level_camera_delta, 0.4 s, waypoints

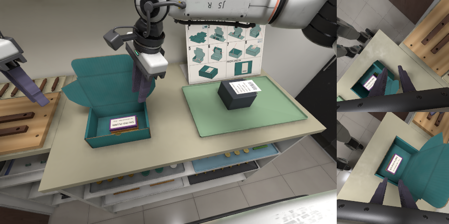R -94 325 350, -27 96 6, -52 -20 83, 34. L -380 308 308, 7 100 -6, -88 9 46, 34. Base. Head -12 50. Camera 1349, 0 77 64, 100 0 0

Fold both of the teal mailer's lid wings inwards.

R554470556488510508500 L537474532500576529500 B500500500 E501500
